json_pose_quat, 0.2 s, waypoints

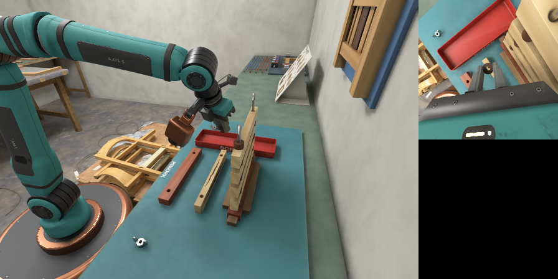R 704 260 937, 15 38 -91, 94 -35 0, 21. Camera 889 -302 1270, -33 78 -54, 93 36 -4
{"arm": {"position": [0.704, 0.260, 0.937], "rotation": [0.117, -0.804, -0.557, -0.171], "gripper": 0.021}}

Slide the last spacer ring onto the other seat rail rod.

{"arm": {"position": [0.712, 0.264, 1.012], "rotation": [0.118, -0.804, -0.557, -0.172], "gripper": 0.000}}
